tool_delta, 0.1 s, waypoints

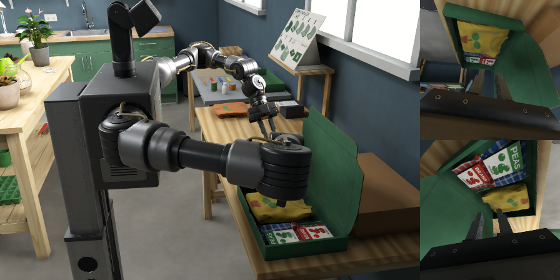R 237 655 1051, 29 80 53, -96 25 15, 30. L 214 599 1368, 26 74 -62, 96 -17 20, 24. Base. Camera 1658, -1 41 91, 100 2 0

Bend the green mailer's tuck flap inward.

R516476484502491507503 L495525479502484497500 B500500499
